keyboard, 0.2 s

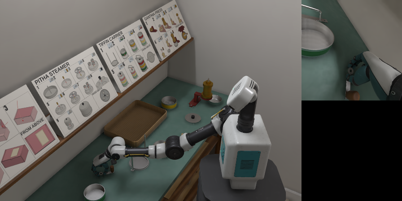R -284 1437 1359, 0 100 0, -100 0 -4, 21, tips 15 28 124, 24 63 125, 7 65 126, -10 40 66, -22 39 59. Base. Camera 1457, 0 57 82, 100 0 0

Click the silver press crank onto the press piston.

> x19 thumb 0 2 0 index 0 -2 0 middle 0 -1 0
